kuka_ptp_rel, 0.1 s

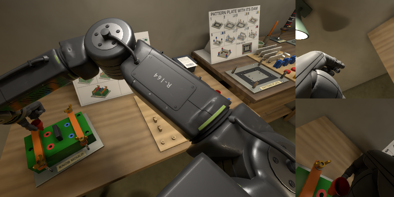R joints 107 -4 -112 79 74 -78 102, 561 83 143, 0 -2 -100, 96 -29 0, 17, tips 13 17 104, 13 57 105, 5 36 58, -8 35 51, -18 34 46. L joints -6 119 25 110 104 -64 33, 477 344 345, 0 0 -100, -100 0 0, 81, tips 13 10 103, 18 -89 104, 3 -90 105, -11 -90 102, -24 -88 86. Torso joints 665. Base. Head -38 46. Camera 117 -47 537, 55 -43 -72, -62 -78 0

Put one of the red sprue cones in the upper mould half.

R: PTP_REL {A1 -0.74, A2 0.06, A3 0.71, A4 -0.12, A5 -0.83, A6 -0.60, A7 -0.12}
R: GRIP(2.2)
L: PTP_REL {A1 0.04, A2 -0.07, A3 -0.03, A4 -0.03, A5 -0.01, A6 -0.03, A7 -0.07}
